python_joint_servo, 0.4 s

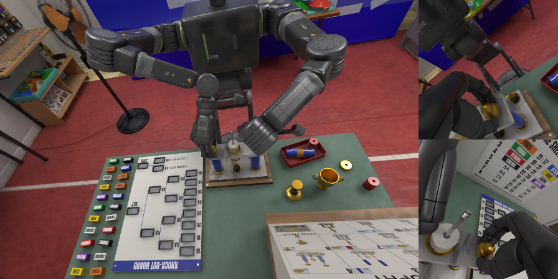R joints 117 21 -120 115 69 -75 115, 450 -73 1065, 0 0 -100, 95 -30 0, 25, tips 16 26 125, 24 66 125, 6 66 126, -10 43 56, -22 42 51. L joints 94 12 -99 60 126 -109 -127, 451 78 1065, 0 0 -100, 100 4 0, 25, tips 13 -27 124, 24 -66 126, 6 -67 126, -10 -43 56, -22 -42 51. Torso joints 382. Base. Camera 831 22 1641, -59 -15 -80, 0 98 -18
right.servo_j([2.034, 0.365, -2.090, 2.006, 1.196, -1.312, 2.009])
right.gripper.move(0.025)
right.move_thumb(0.016, 0.026, 0.125)
right.move_index(0.024, 0.066, 0.125)
right.move_middle(0.006, 0.066, 0.126)
right.move_ring(-0.010, 0.043, 0.056)
right.move_little(-0.022, 0.042, 0.051)
left.servo_j([1.645, 0.218, -1.721, 1.054, 2.201, -1.902, -2.210])
left.gripper.move(0.025)
left.move_thumb(0.013, -0.027, 0.124)
left.move_index(0.024, -0.066, 0.126)
left.move_middle(0.006, -0.067, 0.126)
left.move_ring(-0.010, -0.043, 0.056)
left.move_little(-0.022, -0.042, 0.051)
torso.move(0.382)
base.move(0.000, 0.000, 0.000)

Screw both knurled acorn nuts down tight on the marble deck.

right.servo_j([2.058, 0.582, -2.152, 2.056, 1.123, -0.826, 1.294])
right.gripper.move(0.031)
right.move_thumb(0.015, 0.023, 0.125)
right.move_index(0.024, 0.068, 0.125)
right.move_middle(0.006, 0.070, 0.126)
right.move_ring(-0.011, 0.042, 0.056)
left.servo_j([1.646, 0.449, -1.703, 1.280, 2.310, -1.498, -1.612])
left.gripper.move(0.033)
left.move_thumb(0.014, -0.023, 0.124)
left.move_index(0.024, -0.070, 0.126)
left.move_middle(0.006, -0.071, 0.126)
